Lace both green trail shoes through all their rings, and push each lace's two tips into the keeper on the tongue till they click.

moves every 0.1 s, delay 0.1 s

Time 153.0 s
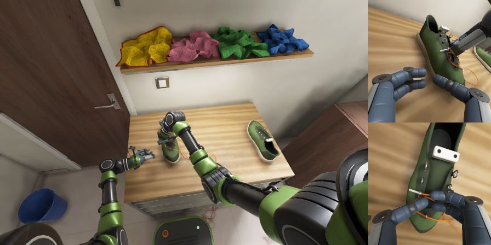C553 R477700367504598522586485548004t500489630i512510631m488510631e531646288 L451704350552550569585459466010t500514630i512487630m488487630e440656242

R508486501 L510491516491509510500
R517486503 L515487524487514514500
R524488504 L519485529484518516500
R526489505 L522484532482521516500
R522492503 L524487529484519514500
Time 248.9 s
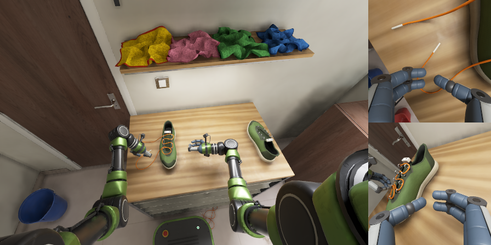C553 R509704362428550549569541559010t500486630i512513631m488513631e553655263 L437713350501600507596501473013t500516629i512486630m488485631e437650265

L495496510495465500500
L496498506497476501500
L498499503
L499499501500494500500
L500499500
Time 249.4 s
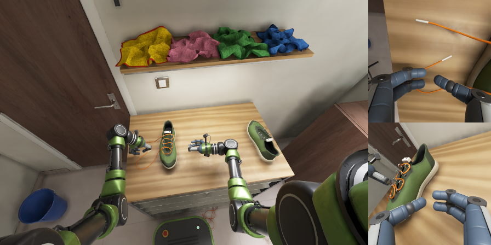C553 R509704362428550549569541559010t500486630i512513631m488513631e553655263 L435712353500600500599500513013t500516629i512486630m488485631e436650267

hold
hold
L504507500500498500500t500497500i500502500m500503500
L508516502500495500500t500497499i500502499m500503499
L511524503500493501500t500498500i500502500m500502500
L511526503500492501500t500497498i500503499m500503499
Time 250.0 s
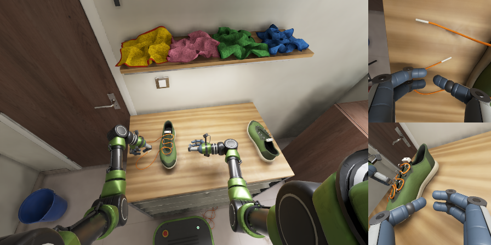C553 R509704362428550549569541559010t500486630i512513631m488513631e553655264 L436714354500600500599500516010t500514629i512487630m488487631e436650267

L508523502500494500500t500501500i500500501m500500501
L505518501t500500501i500500501
L503514500m500499500
L501511499
L500507499
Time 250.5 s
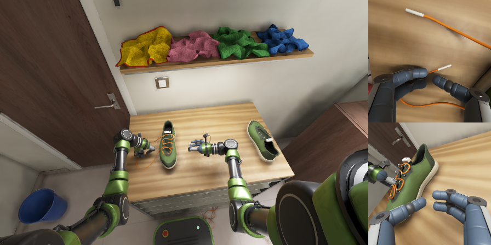C553 R509704362428550549569541559010t500486630i512513631m488513631e553655263 L439723355500600500597500523008t500513629i512488631m488488631e437650267

hold
hold
hold
Lt500496500i500505499m500504500
Lm500505500
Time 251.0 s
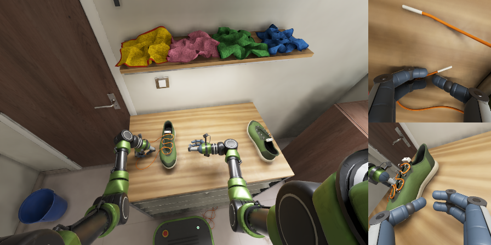C553 R509704362428550549569541559010t500486630i512513631m488513631e553655264 L439725355500600500597500523007t500513629i512488631m488488630e437650268

Lt500496501i500505500
Lt500496501i500505500m500505500
Lt500500501i500500501m500501500
Lt500497499i500503499m500503499
Lt500493495i500506496m500506496
